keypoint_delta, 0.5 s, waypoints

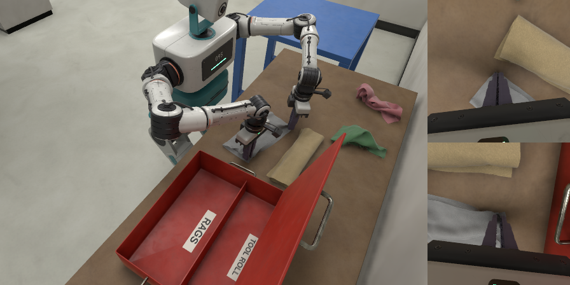R 135 883 688, -3 100 4, -69 1 -72, 10. L 329 882 842, -3 100 4, -2 4 -100, 2. Base. Camera 904, 0 76 65, 100 -1 0

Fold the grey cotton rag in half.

R487501490516500516485501484 L500500500499500505499500496 B500500500
